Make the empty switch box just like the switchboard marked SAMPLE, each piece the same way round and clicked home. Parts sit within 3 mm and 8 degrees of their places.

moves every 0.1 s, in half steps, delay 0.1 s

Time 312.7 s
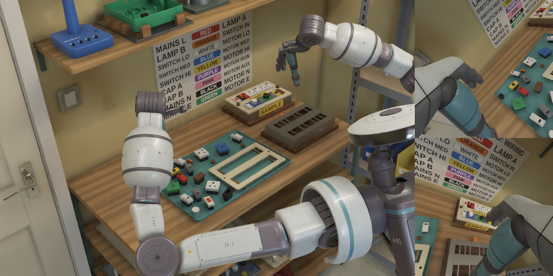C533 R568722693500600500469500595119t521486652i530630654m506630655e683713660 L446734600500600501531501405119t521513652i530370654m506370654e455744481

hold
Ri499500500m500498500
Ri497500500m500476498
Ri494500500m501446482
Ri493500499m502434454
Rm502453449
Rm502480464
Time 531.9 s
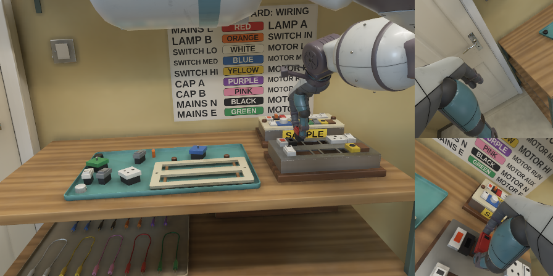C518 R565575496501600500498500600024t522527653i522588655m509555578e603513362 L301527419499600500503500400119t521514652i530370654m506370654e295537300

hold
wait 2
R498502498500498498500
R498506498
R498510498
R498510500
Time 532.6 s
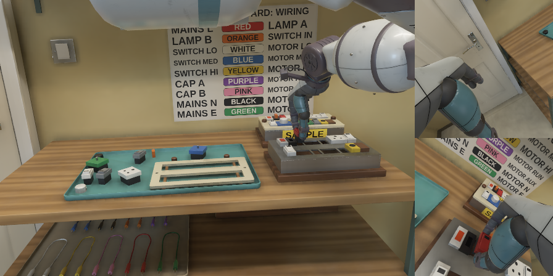C518 R565576496502600501497499600024t522527653i522588655m509555578e603513361 L301527419499600500503500400119t521514652i530370654m506370654e295537300

R500510500
R500510500
R500512500
R500512500
R500512500
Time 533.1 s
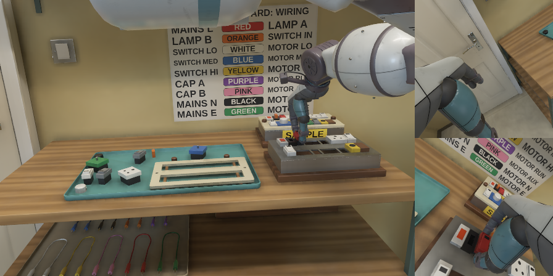C518 R565579496502600501497499600024t521527653i522587655m509555578e602514362 L301527418499600500503500400119t521514652i530370654m506370654e295537300

R500512500
R500516500
R502518498
R502518498
R500502500
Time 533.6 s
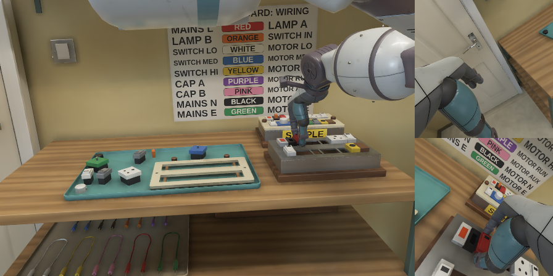C518 R565581496501600501497499600024t522527653i522587655m509555578e602515362 L301527418500600500503501400119t521514652i530370654m506370654e295537300

hold
L502500502
hold
hold
hold
R500500500t500513498i502487498
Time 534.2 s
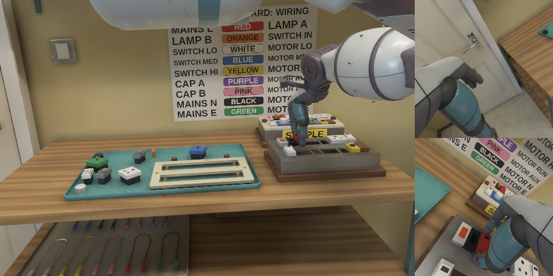C518 R565581496502600501497499600024t521527653i522588655m509555578e602515362 L301527418499600500503500400119t521514652i530370654m506370654e295537300

R500498500t500504499i501496499
Rt500499500i500501500
R500494500
R500484500t500499500
R502472500i500501500
R501462504t500497500i499503500
R500462512t500494500i499507500m500499504
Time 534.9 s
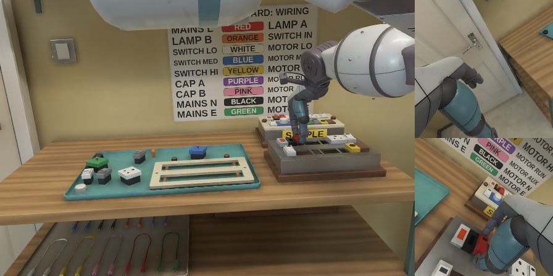C518 R565577496502600501497499600027t521525653i522590655m509555578e602513362 L301527419499600501503501400119t521514652i530370654m506370654e295537300

R499474536m500500507
R498488556m500500507
R498502552t500499500m499500508
R499506534m499500507
R500514514m500500506
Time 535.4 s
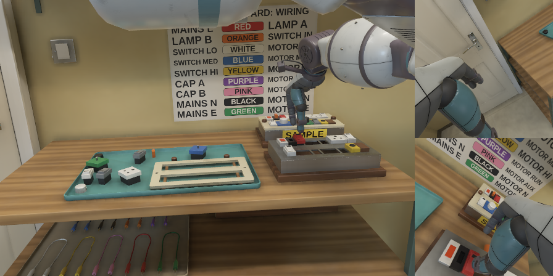C518 R565573506501600500497500600036t521519653i521596655m508555588e597515370 L301528419499600500503500400119t521514652i530370654m506370654e295537300

R502520502m500500503
R500528498
R500530500
R500530500
R500532500
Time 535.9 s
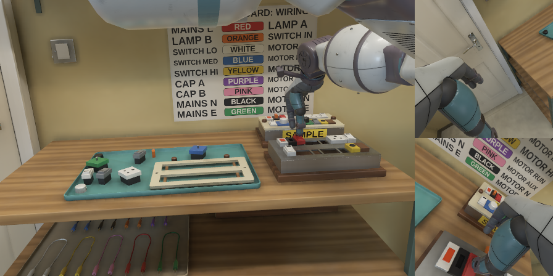C518 R565576507501600500497500600036t520518653i521596655m508554592e596517371 L301527418499600501503501400119t521514652i530370654m506370654e295537299

R500526500t502500500
R500520500
R502502500t503500501
R502484500
R500480500t503499501
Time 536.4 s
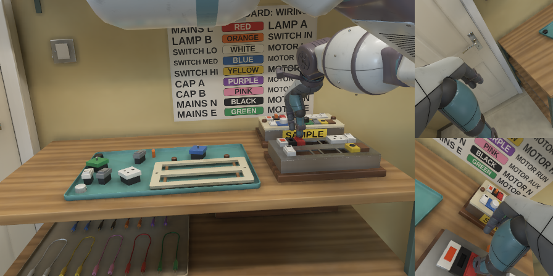C518 R565577507502600499497501600036t522519653i521596655m508554592e596517371 L301528418500600500503500400119t521514652i530370654m506370654e295537300

R500482500t501500500
Rt499500500
hold
R498500500
R484490498500490500500
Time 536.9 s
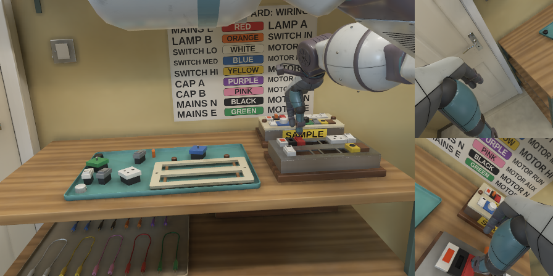C518 R565574507502600501497499600036t521519654i521596655m508554592e596516370 L301527418499600501503501400119t521514652i530370654m506370654e295537300

R465480493498478500500e504486503
R436476484498462500500e501486506
R413484477498450500500e497494510
R391494471498438502500
R381498472498432502500
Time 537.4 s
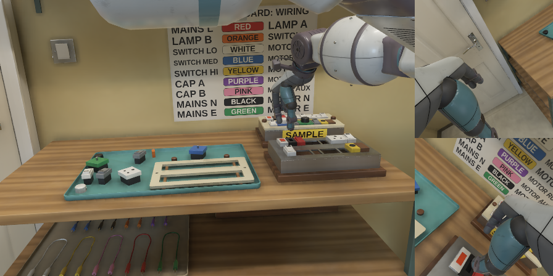C518 R550570503502600500469500595036t521519654i521596655m508554592e596515372 L301527418499600500503500400119t521514652i530370654m506370654e295537300

R377498471498428502500
R375498469498426502500
R375498469498426502500
R375500469498426502500
R375500469496426501500e440516562
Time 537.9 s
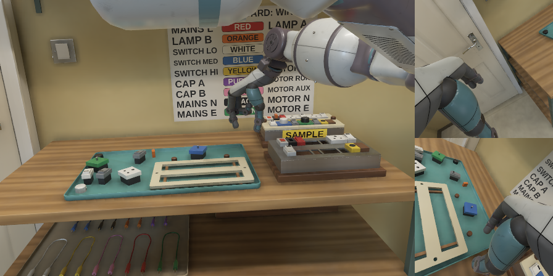C518 R516569495502600501415501552036t521519654i521596655m508554592e586519382 L301527418499600500503500400119t521514652i530370654m506370654e294537300

R373502469496426501500e431512566
R375502471496428501500e423512569
R375502471496428501500e412512572
R375504469496426501500e406510573
R373504469498426500500
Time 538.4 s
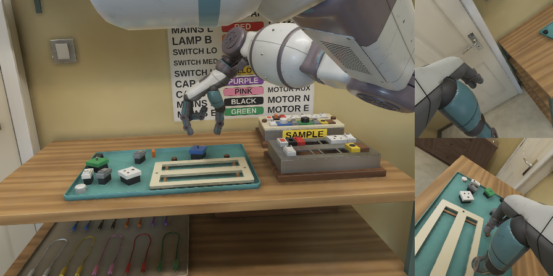C518 R488570488501600501400501497036t521519654i521596655m508554592e567522399 L301527419499600500503500400119t521514652i530370654m506370654e294537300

R373502469498426500500
R373504469498428500500
R375506469498428500500
R375508469498428500500e369486561
R375510469498426498500e362480556
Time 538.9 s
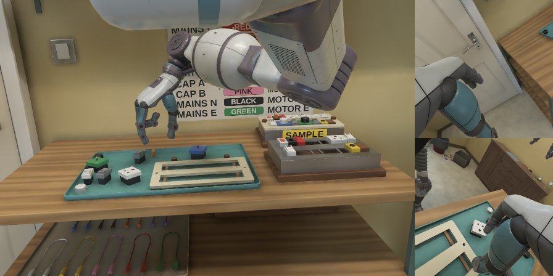C518 R456571480500600501422500438036t521519654i521596655m508554592e538522415 L301527419499600500503500400119t521514652i530370654m506370654e294537300

R377512471498428498500e357480547
R385522470498434498500e369474539
R401526475498444500500e390456534
R432532484500460500500e419456524
R459540490500474500500e444480510
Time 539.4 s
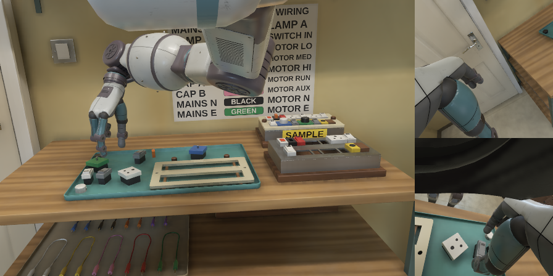C518 R428576474500600499468499405036t521519654i521596655m508554593e508514425 L301527419499600500503500400119t521514652i530370654m506370654e294537300

R483540493
R492530497500496500500
R500516500
hold
hold
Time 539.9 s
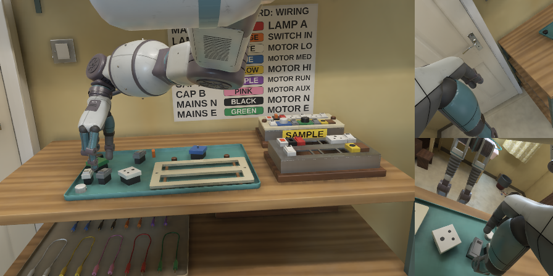C518 R424583473500600499476499403036t521519654i521596655m508554593e504515425 L301527419499600500503500400119t521514652i530370654m506370654e295537300

hold
R500512500502500500500
R500524498
R500534498
R498532500
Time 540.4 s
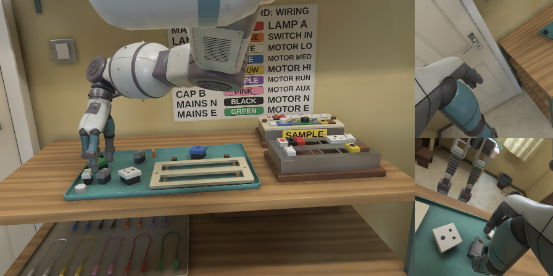C518 R424587472500600500476500403036t521519654i521596655m508554593e504517424 L301527419499600500503500400119t521514652i530370654m506370654e295537300

R498526500
R500518498
hold
hold
R500500500
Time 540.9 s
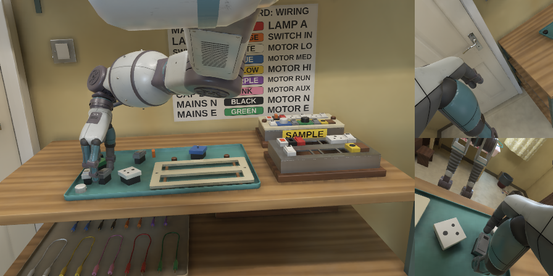C518 R424591472500600500476500403036t521519654i521596655m508554593e503519424 L301527419499600500503500400119t521514652i530370654m506370654e295537300

hold
Rt500502500i500498500
Rt500505500i501495500
Rt500509500i501495500
Rt500505500i501495500
Rt500504500i500495500
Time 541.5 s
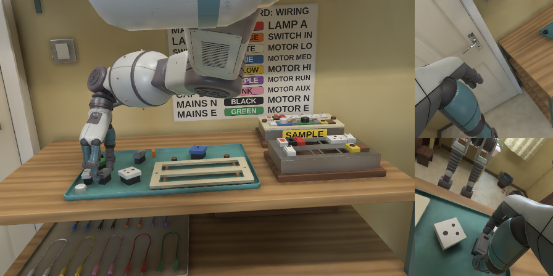C518 R424591472500600500476500403027t521526654i522592655m508554592e503519424 L301527419499600500503500400119t521514652i530370654m506370654e295537300

Rt500500499i500498500
Rt500506499i500494499m500500499
Rt501512498i501489498m500499496
Rt501517497i502484497
Ri502485497m500500496
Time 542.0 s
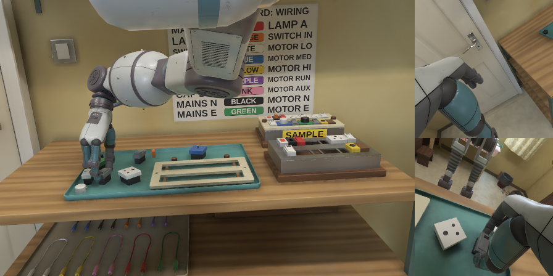C518 R424591472500600500476500403024t521527653i522589655m508554590e503519424 L301527419499600500503500400119t521514652i530370654m506370654e295537300

Rt501517497i502483497m500500496
Rm500500496
Rm500500496
R500496500m500500496
R502476500
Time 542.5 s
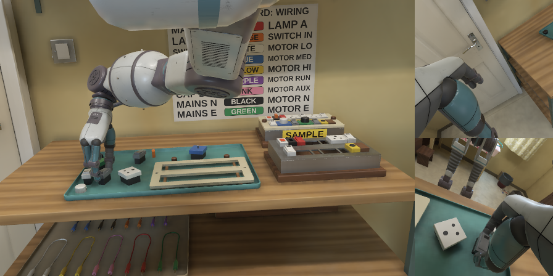C518 R424591472500600500476500403023t521528653i522589655m508554584e503519424 L301527419499600500503500400119t521514652i530370654m506370654e295537300

R506452501502502500500m500500497e521476509
R520430501502510500500e547470509
R542422500500520500500t501515497i502484497m500501498
R581432502498538500500
R609446504498552502500i502485497m500502498
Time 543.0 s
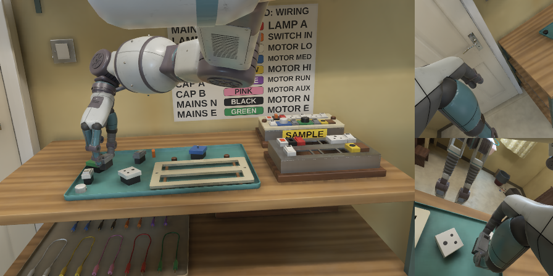C518 R432575472501600501462502407023t521528653i522589655m508555580e518514424 L301528418500600501503501400119t521514652i530370654m506370654e295537299

R629464505498562502500e662502460
R633476504498564502500t501514497e662500448
R633482506500566502500e655500436
R631488504500566502500e645502427
R631488504500566502500e638498420
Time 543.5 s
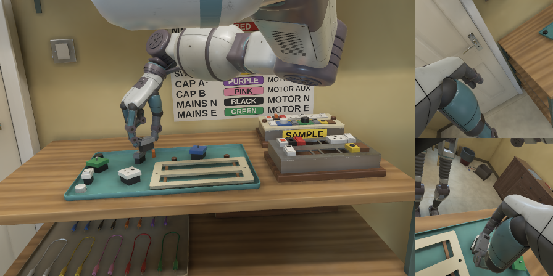C518 R461569473501600501422502437024t521528653i522589655m508556578e557514410 L301527419500600501503501400119t521514652i530370654m506370654e295537299

R633492504500564502500t501516497i502484497e628492414
R635496504500564502500e619488411
R633496506500566502500e611482408
R631498504500566502500e601478406
R631498504500564502500e593476405
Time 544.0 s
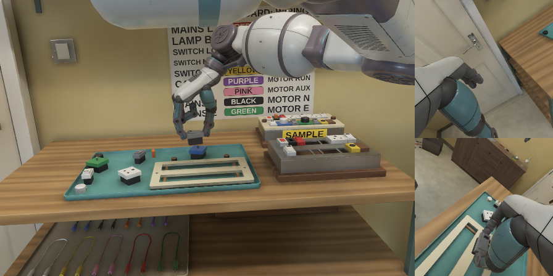C518 R495567474501600501400501490024t521528653i522589655m508556578e586510388 L301527419500600501503501400119t521514652i530370654m506370654e295537299

R631496504502564502500e585470406
R631500506502564500500t501514497i502485497e575466408
R631500506500564500500e566462411
R631498506500564500500
R631504502500566500500
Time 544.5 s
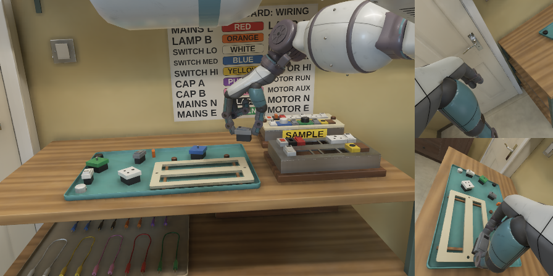C518 R529566475500600500411500546024t521528653i522589655m508556578e605501365 L301527418500600501503501400119t521514652i530370654m506370654e295537299

R631502504502566500500
R633502504502564500500t501516497
R631504506502564500500
R631508506502564498500
R629510505500564498500
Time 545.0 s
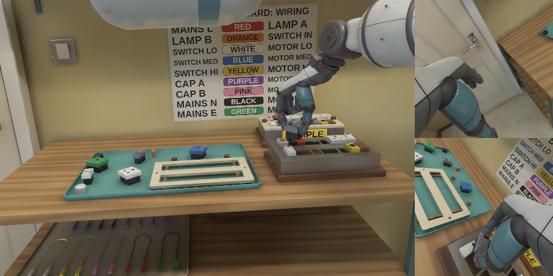C518 R565567476500600500455499589024t521528653i522589655m508556578e613493348 L301527418500600501503501400119t521514652i530370654m506370654e295537300

R619512504500558498500
R603516503502550498500e510480477
R578522504502540498500
R558526503500530498500
R530530503500516498500t501515497
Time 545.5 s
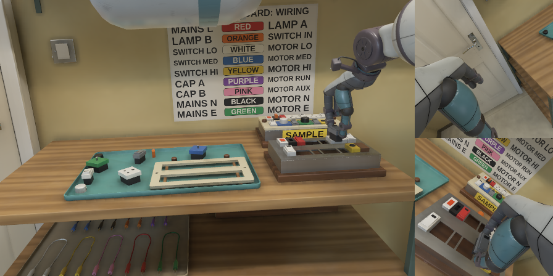C518 R588570477499600501493499600024t521528653i522589655m508556578e616489342 L301527418499600501503501400119t521514652i530370654m506370654e295537300

R512528502500506498500
R502518500
hold
R500500500500500498500
hold
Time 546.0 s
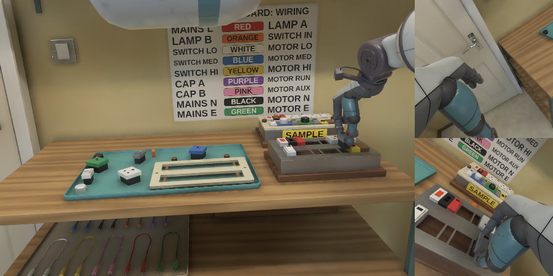C518 R591575477500600501498499600024t521528653i522589655m508556578e615490343 L301527419499600500503500400119t521514652i530370654m506370654e295537300

hold
hold
R496504499
R494506497498502498500
R496510497
R500510500
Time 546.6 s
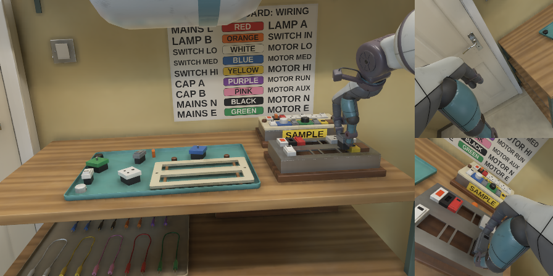C518 R590575476502600500498500600024t521528653i522589655m508556578e615491343 L301527419499600500503500400119t521514652i530370654m506370654e295537300

R500512500
R500510500
R500510500
R500512500
R500512500
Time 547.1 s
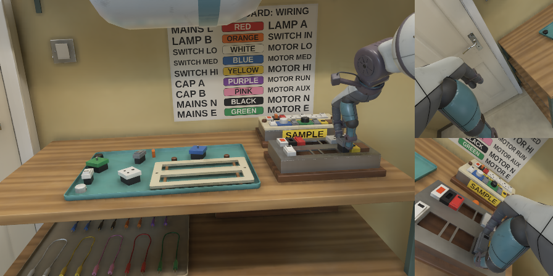C518 R590578477502600500499500600024t521528653i522589655m508556578e615492343 L301527419499600500503500400119t521514652i530370654m506370654e295537300

R500512500
R500514498
R498518498
R498518500
R500516500
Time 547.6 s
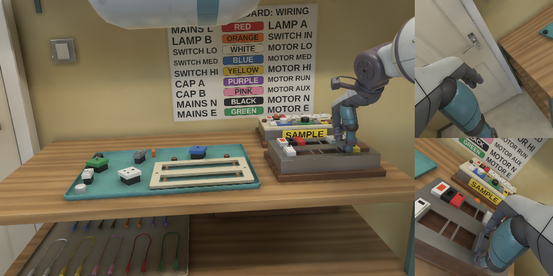C518 R590580476502600500499500600024t521528653i522589655m508556578e615493344 L301527418500600500503500400119t521514652i530370654m506370654e295537300

R500500500t502516496i502484496
hold
L502500502
hold
hold
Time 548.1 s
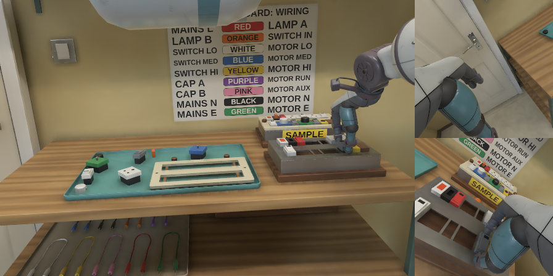C518 R591581477502600500499500600024t521528653i522588654m508556578e615493344 L301528419499600500503500400119t521514652i530370654m506370654e295537300

hold
Rt501511498i501489498
R500498500t500502500i500497500
R500496500t500499500i500501500
R500494500
R500484500t500499500
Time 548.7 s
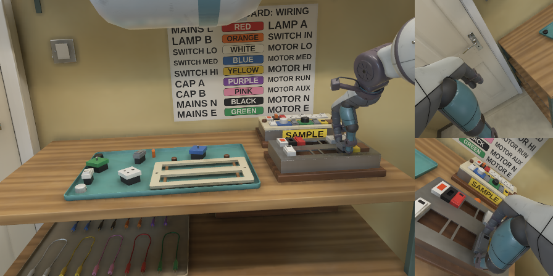C518 R590580477502600500499500600027t521526653i522590655m508556578e615492344 L301528419499600500503500400119t521514652i530370654m506370654e295537299

R500474498i500501500
R501466494t500497500i499503500
R500464488t500494500i499506500m500499505
R503474468m500499507
R502490448500500502500t501496500m500500507
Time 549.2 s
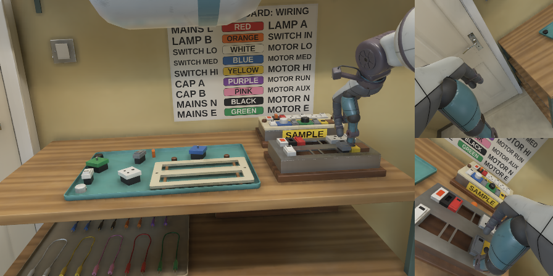C518 R591572472502600500499500600035t521520653i521596655m508555584e616488340 L301528419500600500503500400119t521514652i530370654m506370654e295537299

R504504448m500500507
R503506468i500501500m500500507
R502514488m500499506
R500524498
R500528502
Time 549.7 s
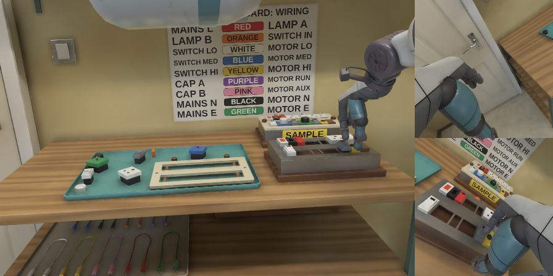C518 R591575467501600501499499600036t522519653i521597655m508554592e618485335 L301528419500600500503500400119t521514652i530370654m506370654e295537299

R500526500
R501530496
R501532496
R500526500
R500520500
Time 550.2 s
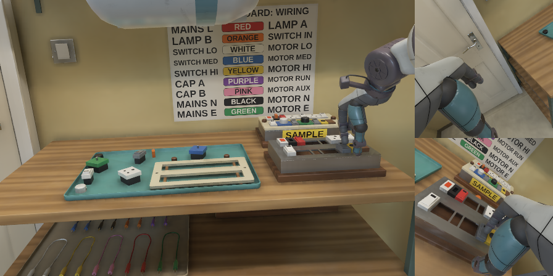C518 R591577466501600503499497600036t522519653i521596654m508554592e618486335 L301528418500600501503501400119t521514652i530370654m506370654e295537299

R500502500
R500484500
R500480502
hold
hold
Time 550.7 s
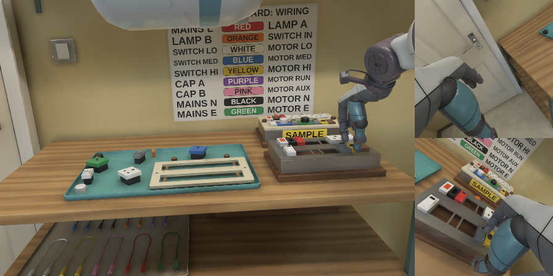C518 R591574466501600501499499600036t522519653i521597655m508554592e618485334 L301527419499600500503500400119t521514652i530370654m506370654e295537300

hold
R483488504500502500500
R463478506500504500500
R429478512500506500500
R405486514500508500500
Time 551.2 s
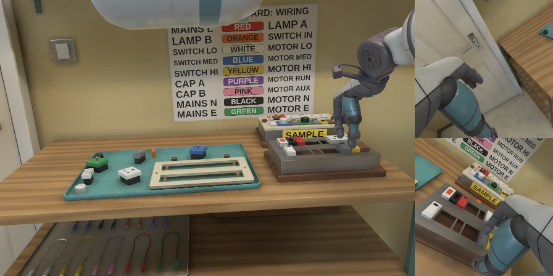C518 R584571467501600501501499600036t522519653i521597655m508554592e617486336 L301527419499600501503501400119t521514652i530370654m506370654e295537300

R382492519500508500500
R374494519500510500500e479540558
R367496520498510500500e474546567
R365496522500512500500e467552574
R365498522500512500500e458558579
